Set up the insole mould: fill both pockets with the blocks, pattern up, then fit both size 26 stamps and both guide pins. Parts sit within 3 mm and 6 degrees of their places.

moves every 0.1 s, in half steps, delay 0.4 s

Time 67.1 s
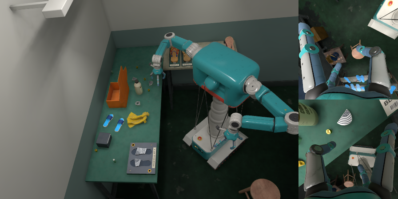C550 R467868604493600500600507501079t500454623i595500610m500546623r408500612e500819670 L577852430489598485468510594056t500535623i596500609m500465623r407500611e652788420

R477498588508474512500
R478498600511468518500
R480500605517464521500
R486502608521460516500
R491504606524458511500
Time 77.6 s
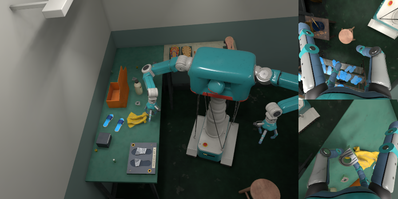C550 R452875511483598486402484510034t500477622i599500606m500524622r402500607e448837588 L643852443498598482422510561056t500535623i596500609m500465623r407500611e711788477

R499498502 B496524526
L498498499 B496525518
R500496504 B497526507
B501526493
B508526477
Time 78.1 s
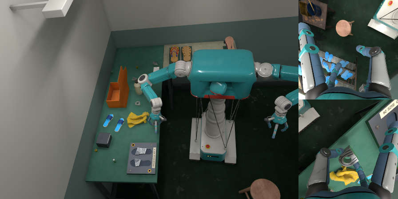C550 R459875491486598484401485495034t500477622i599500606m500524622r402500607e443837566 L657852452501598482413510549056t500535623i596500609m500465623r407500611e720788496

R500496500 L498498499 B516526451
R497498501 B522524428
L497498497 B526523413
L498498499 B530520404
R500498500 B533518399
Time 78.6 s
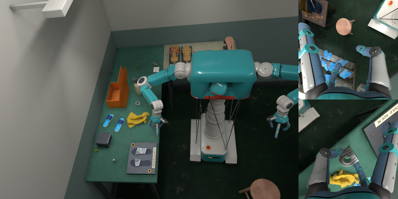C550 R458875487485597483401484495034t500477622i599500606m500524622r402500607e442836562 L657852448501598481413510549056t500535623i596500609m500465623r407500611e719788491

R497500501500502500500 L496498498 B534516395
L498498499500502500500 B533513396
B531510402
B528508409
R500498500 B524506418
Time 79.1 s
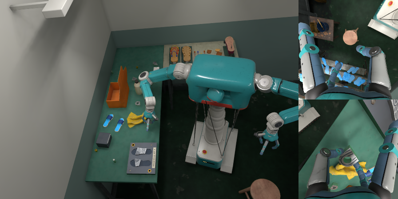C550 R443875503482598487403484519034t500477622i599500606m500524622r402500607e447836580 L626852416497598482427510568056t500535623i596500609m500465623r407500611e698788443

L503496503 B518504430
R500498500 B512502447
R500496500 B505500471
R501496498500498500500 L504498500500498500500
R503494499 L507498503
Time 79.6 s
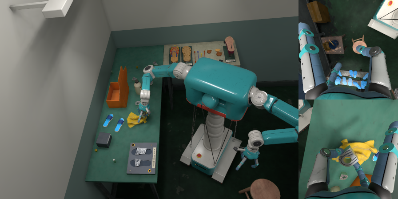C550 R435875522479598492410484541034t500477622i599500606m500524622r402500607e456836596 L592852395493598483446510584056t500535623i596500609m500465623r407500611e668788404

hold
L500498500
hold
L502496501
hold
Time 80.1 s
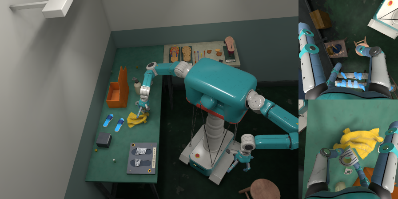C550 R435875527479598493412484545034t500477622i599500606m500524622r402500607e460836600 L586852393492598483450510586056t500535623i596500609m500465623r407500611e662788398

hold
R502490481498504499500 B500500500
R507486457496512498500e472498461
R508492429493520501500e461500440
R510498412489528506500e459504426
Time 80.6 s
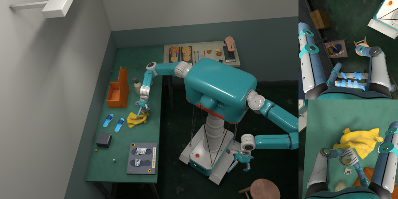C550 R435875527479598493412484545034t500477622i599500606m500524622r402500607e460836600 L586852393492598484450510586056t500535623i596500609m500465623r407500611e662788399

R512504402480536506500e473526419
R514506398473540505500e485534418
R514506398473544501500e488530415
R511506399477546494500e487518413
R511506399477546487500e497524411
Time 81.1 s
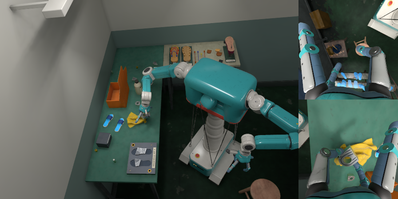C550 R437875507475596489424488564034t500477622i599500606m500524622r402500607e451839583 L586852393492598484450510586056t500535623i596500609m500465623r407500611e662788399

R511506399478546486500e502522410
R511506399486546478500e501510402
R509506399495544472500e498492389
R508506400511540467500e502478376
R508508405520536467500
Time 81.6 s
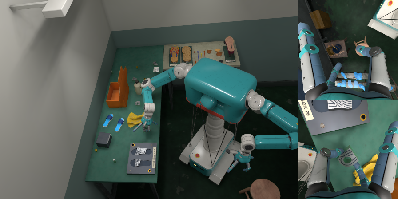C550 R441878475475595479463510592034t500477622i599500606m500524622r402500607e449846559 L586852393492598484450510586056t500535623i596500609m500465623r407500611e662788398

R508516416519530473500
R507524433515524481500
R505524460509516491500
R502520481503510497500
R500514496
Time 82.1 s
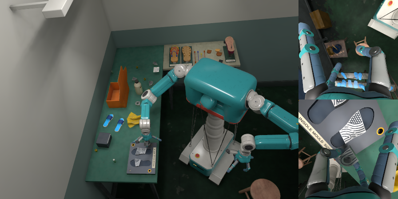C550 R443881452496600495496504600034t500477622i599500606m500524622r402500607e452841525 L586852393492598484450510586056t500535623i596500609m500465623r407500611e662788398

R501504498
hold
hold
hold
hold
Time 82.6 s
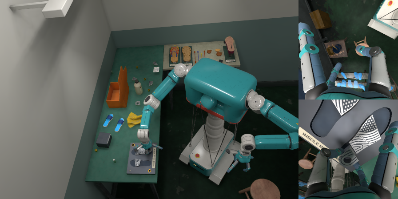C550 R444886446500600500505500600034t500477622i599500606m500524622r402500607e456839517 L586852393492598484450510586056t500535623i596500609m500465623r407500611e662788398

hold
hold
hold
R501496503
hold
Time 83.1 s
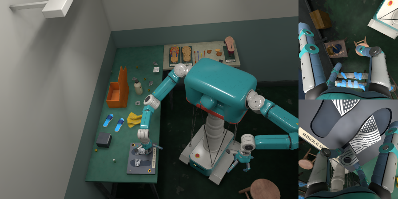C550 R444886446500600500505500600034t500477622i599500606m500524622r402500607e456839517 L586852393492598484450510586056t500535623i596500609m500465623r407500611e662788398

hold
hold
R503498499
R503500497
R506504496499498502500
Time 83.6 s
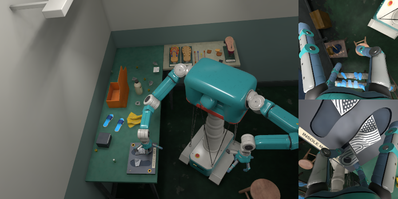C550 R444886446500600500505500600034t500477622i599500606m500524622r402500607e456839517 L586852393492598484450510586056t500535623i596500609m500465623r407500611e662788398

R503506497
R502508501
R501508503
R499506502
R497504501
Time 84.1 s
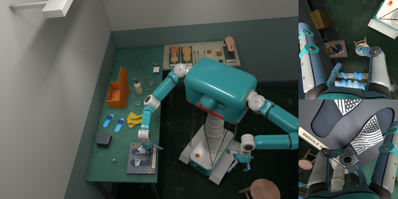C550 R444888445499600500504500600034t500477622i599500606m500524622r402500607e456840516 L586852393492598484450510586056t500535623i596500609m500465623r407500611e662788398

hold
R499500502
R497500501
R499500502
R500500500
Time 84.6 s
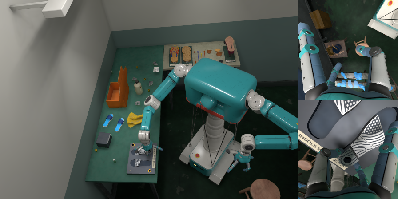C550 R444890445499600500504500600034t500477622i599500606m500524622r402500607e457840516 L586852393492598484450510586056t500535623i596500609m500465623r407500611e662788398

R502500501
R502500501
hold
hold
R501500503t500516493i501500498m500476489r499500499
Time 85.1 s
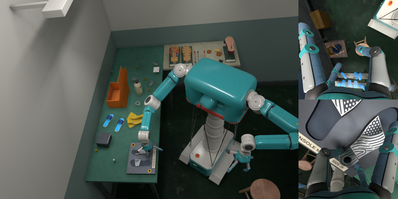C550 R444891445499600500504500600034t500477622i599500606m500524622r402500607e457841516 L586852393492598484450510586056t500535623i596500609m500465623r407500611e662788398

Rt500506498i501500499m500491497r500500499
Rt500499500i501500500m500501500r501500500
R501496503t500498500i501500499m500502500r500500501
R501480503t500498499m500503500r499500500
R499460506t500497499m500504500
R497438531494500504500t500488500i499500501m500512500r500500501
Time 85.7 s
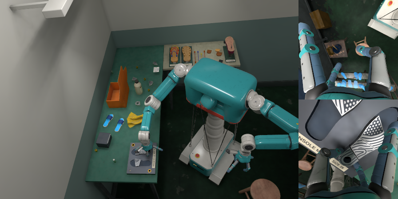C550 R444891445499600500504500600038t500474623i598500607m500525623r403500607e457841516 L586852393492598484450510586056t500535623i596500609m500465623r407500611e662788398

R495432564489500510500t500480501i498500502m500520501r502500502e456496581
R493448587478500519500t500479501m500522501e455506618
R496466595471500524500i498500502m500516500e470516638
R498474605475500526500t500493500e484514640
R498474614483498523500e489500638
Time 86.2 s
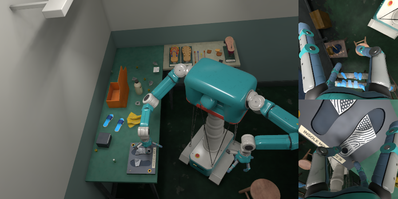C550 R443880452495600495504505600060t500462623i598500606m500536623r402500607e451839525 L586852393492598484450510586056t500535623i596500609m500465623r407500611e662788398

R499474618493498515500e494486627
R500472621503500508500
R502470620511500501500
R505470619516500494500
R507468618518500489500
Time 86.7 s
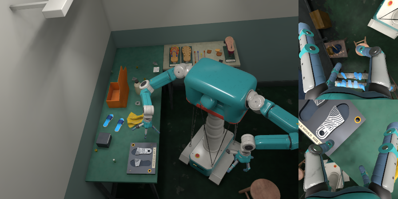C550 R441872481476594477501524597090t500448623i597500608m500552623r405500609e446840563 L586852393492598484450510586056t500535623i596500609m500465623r407500611e662788398

R510468617517500486500
R515466617516498483500e532438594
R517466616516498483500e542446590
R518468614514498484500e555468587
R518468614509498484500
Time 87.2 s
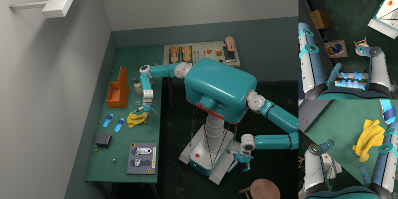C550 R442865514481598489502511599090t500448623i597500608m500552623r405500610e449824591 L586852393492598484450510586056t500535623i596500609m500465623r407500611e662788398

R518470614507498485500
R520472615505498489500e587508575
R520474615502498492500e599480581
R521474617502498496500e610468577
R519476621502498501500e617490562
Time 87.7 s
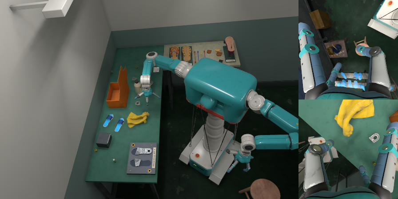C550 R447856546496600499500501600090t500448623i597500608m500552623r405500610e465819614 L586852393492598484450510586056t500535623i596500609m500465623r407500611e662788398

R518478623503496503500e618512545
R518484623505496504500e617514534
R518488623509498509500e614512524
R517494622512498512500e607512512
R514500623516496514500e600516502
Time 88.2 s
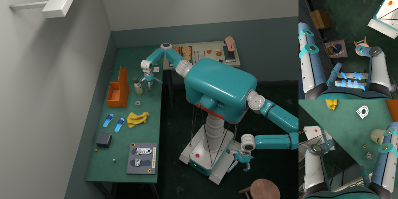C550 R453850578498600500497500600090t500448623i597500608m500552623r405500610e496817633 L586852393492598484450510586056t500535623i596500609m500465623r407500611e662788398

R514506623520496514500e588514494
R513514620523498513500e581510491
R510522617524498511500e574516488
R507530618523498508500e553534480
R506538617520498505500e533550476
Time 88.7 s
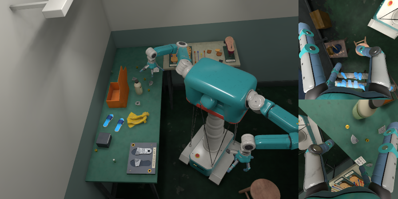C550 R457849612488599512495487599090t500448623i597500608m500552623r405500610e525821635 L586852393492598484450510586056t500535623i596500609m500465623r407500611e662788398

R503544614513500501500e516546479
R502548611504500495500e499530488
R500550610490498489500e473524496
R497552602479498484500e454510505
R496548586474498484500e444494512
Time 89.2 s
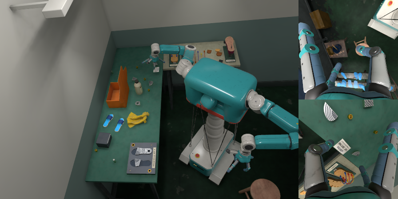C550 R459858645482594529495470595090t500448623i597500608m500552623r405500610e537829630 L586852393492598484450510586056t500535623i596500609m500465623r407500611e662788398

R496544575472500485500
R497546569475500486500
R497552565482500492500
R498548547489500495500
R501536527
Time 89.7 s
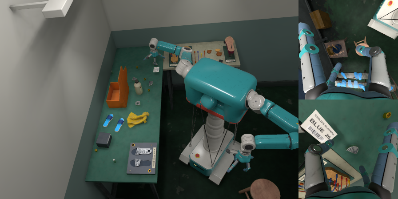C550 R460873673496600508492492599090t500448623i597500608m500552623r405500610e525830632 L587852393492598484450510586056t500535623i596500609m500465623r407500611e662788399

R503522512
R502510505
hold
hold
hold
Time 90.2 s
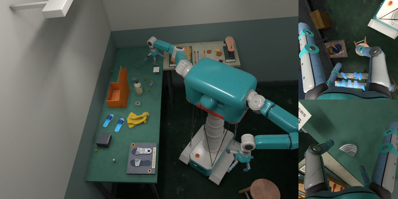C550 R460883681500600501491499600090t500448623i597500608m500552623r405500610e513828633 L587852393492598484450510586056t500535623i596500609m500465623r407500611e662788399

hold
hold
R502518505498496499500t500506500m500495500
R502536510498492499500t500513500m500488500
R499544506m500488500
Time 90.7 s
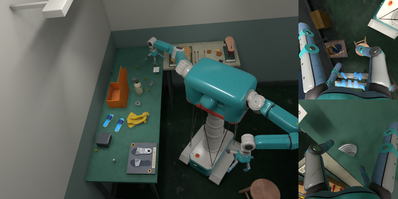C550 R460884682500600501491499600090t500448623i597500608m500552623r405500610e513829633 L587852393492598483450510586056t500535623i596500609m500465623r407500611e662788398

R499540502500498500500m500488500e484520491
R500528500t500510500m500488500e489518491
R500516500t500512500m500488500
Rt500507500m500494500r499500499
Rt500506498i499500501m500490498r500500499
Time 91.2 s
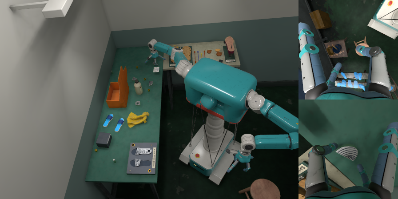C550 R460893683500600500487500599067t500460623i597500608m500541623r405500610e509831631 L586852393492598484450510586056t500535623i596500609m500465623r407500611e662788398

Rt500512495i497500503m500480493r502500502
Rt500520490i494500505m500469485r504500503
R500498500t500521491i494500505m500470485r505500504
Rt500523490i494500505m500468484r506500504
Ri495500504r505500504
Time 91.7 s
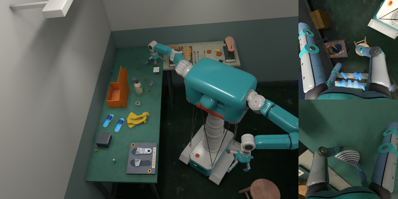C550 R460895683500600500487500599047t500470623i596500609m500531623r407500611e509833631 L586852393492598483450510586056t500535623i596500609m500465623r407500611e662788398

Ri495500504r506500504
Rr506500504
Ri497500502r503500502
Rr502500501
hold
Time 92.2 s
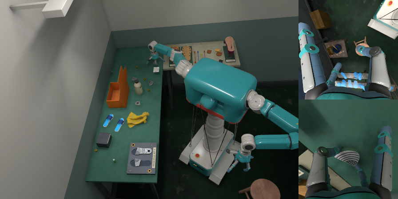C550 R460895683500600500487500599046t500471622i588500616m500530623r414500617e509833631 L586852393492598483450510586056t500535623i596500609m500465623r407500611e662788398

R500490500
R500480500i499500501r502500501
R501456494500496500500
R500426480502490501500
R499416464508486506500i500500499r502500501e558490509
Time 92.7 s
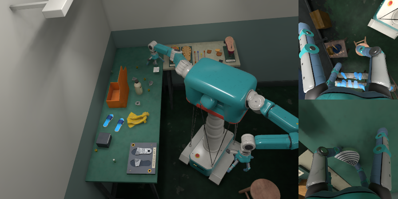C550 R460895683500600500487500599046t500471622i585500618m500530623r418500619e509832631 L586852393492598483450510586056t500535623i596500609m500465623r407500611e662788398

R496428446516484509500
R495444434522484510500
R493456420529482513500r502500501e570520486
R492466408534478518500e562546471
R489472398526474514500e543548469
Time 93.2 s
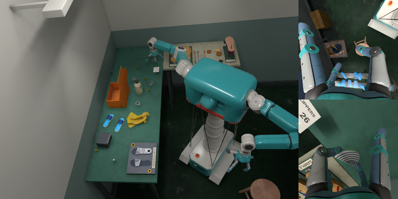C550 R459877674495600509476490597046t500471622i582500620m500530623r420500620e521830632 L587852393492598483450510586056t500535623i596500609m500465623r407500611e662788398

R488476391515472507500e523530480
R486480388506470501500e506514492
R486482386501470498500e495508497
R486482386495470496500e482500505
R487482389493470492500e470488513
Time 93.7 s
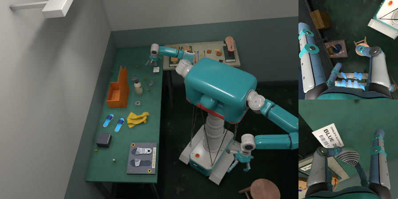C550 R456869650481594528460467586046t500471622i581500620m500530623r422500621e535838627 L586852393492598483450510586056t500535623i596500609m500465623r407500611e662788398

R487482389488470488500
R487482389485470484500
R485484390484474482500e425472519
R485486390485476480500e416456521
R487494399488480483500e421458514
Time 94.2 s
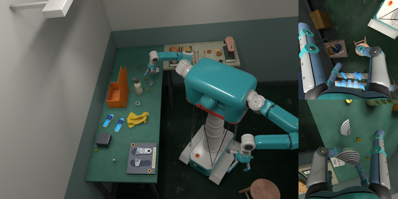C550 R453865619480596518436473572046t500471622i581500620m500530623r422500621e528837628 L587852393492598483450510586056t500535623i596500609m500465623r407500611e662788399

R490506416493486490500e434470505
R494516442497490497500e459488499
R496520470498494499500
R499514488
hold
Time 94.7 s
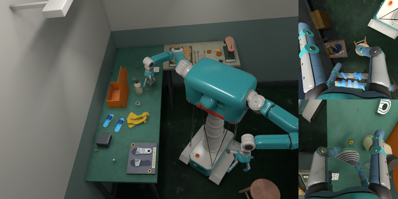C550 R449864591492600504420491559046t500471622i581500620m500530623r422500621e508829632 L586852393492598484450510586056t500535623i596500609m500465623r407500611e662788399

hold
hold
B506500500
B520500499
B534500498
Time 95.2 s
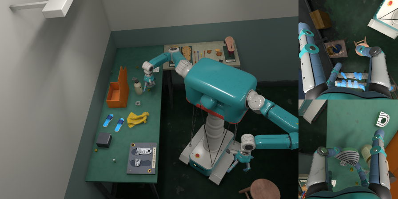C550 R449868587493600503418492557046t500471622i581500620m500530623r422500621e505829631 L586852393492598484450510586056t500535623i596500609m500465623r407500611e662788399

B544500496
B548500495
B545499494
B535499496
B520499500
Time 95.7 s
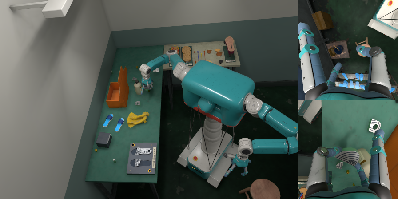C550 R440868576493600503418492557046t500471622i581500620m500530623r422500621e497829621 L578852382492598483450510586056t500535623i596500609m500465623r407500611e654788388

hold
hold
hold
hold
hold
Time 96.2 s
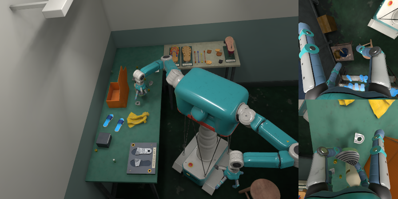C550 R432868566493600504419492559046t500471622i581500620m500530623r422500621e489829610 L566852370492598484451510587056t500535623i596500609m500465623r407500611e643788375

hold
hold
hold
R500498496t500522491m500468483r501500500 B500500500
R499498478500502500500
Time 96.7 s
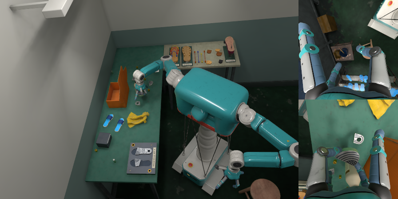C550 R432868566493600503419492558046t500471622i581500620m500530623r422500621e489829610 L567852371492598484451510587056t500535623i596500609m500465623r407500611e643788375

R495500454499506502500e460490495
R490504425499510502500r502500501e433482489
R490504403499514502500e406474479
R487504389498518504500e390472467
R487506384497522503500e379458451
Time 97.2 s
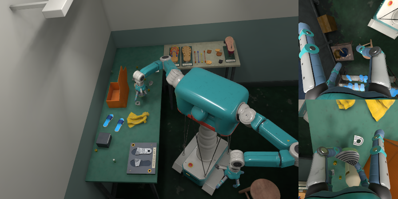C550 R431868559492600504421492561046t500471622i581500620m500530622r423500621e484828609 L567852370492598484451510587056t500535623i596500609m500465623r407500611e643788375

R487506384494524504500e385466438
R487506384493526506500e396492424
R487506384490528507500e410514417
R486506386488528508500e426534411
R488506387484528510500e445556409
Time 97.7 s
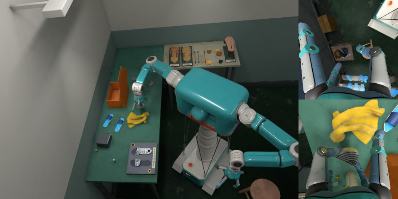C550 R428871531490599503432491573046t500471623i581500620m500530622r425500622e454820598 L567852370492598484451510586056t500535623i596500609m500465623r407500611e643788375

R489506385482528511500e459566406
R489504385477528511500e473566406
R489506385475526511500e483564408
R489506385475526506500e490558407
R486506386477526503500e495550405
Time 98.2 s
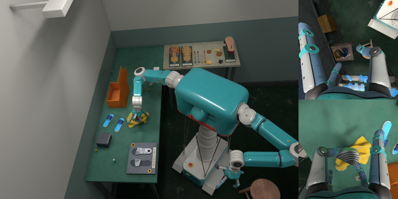C550 R424874496481598494456497590046t500470623i581500620m500530622r425500622e435830573 L567852370492598484451510586056t500535623i596500609m500465623r407500611e643788375

R486506386478524499500e500542403
R488506387481524493500e502534400
R489506385488522488500e495512390
R486504386499520482500e489486385
R486504397511518476500e488464378
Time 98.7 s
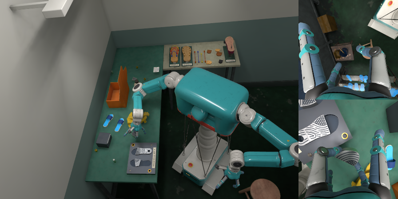C550 R420876467475595481477513596046t500471623i581500620m500530622r425500622e433845546 L567852370492598484451510586056t500535623i596500609m500465623r407500611e643788375

R489506409520516472500e494452374
R489510418521514472500e507452375
R489516422519512478500
R494522442512510488500
R496524470506506496500
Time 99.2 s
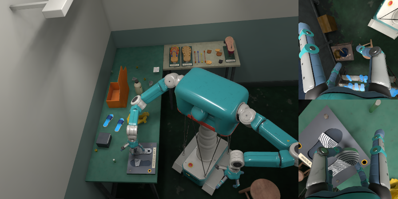C550 R417879437489599489499511599046t500471623i581500620m500530622r425500622e431840514 L567852370492598484451510586056t500535623i596500609m500465623r407500611e643788375

R496518489501504498500
R499508497
hold
hold
hold
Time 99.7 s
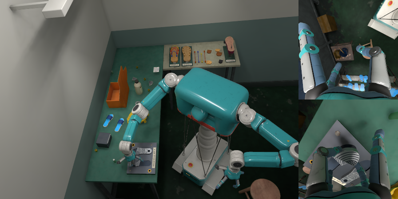C550 R416885424501600500507500600046t500471623i581500620m500530622r425500622e436834493 L567852370492598484451510586056t500535623i596500609m500465623r407500611e643788375

hold
hold
hold
R501498503501502503500
R499502506500504504500
R501504507499502506500
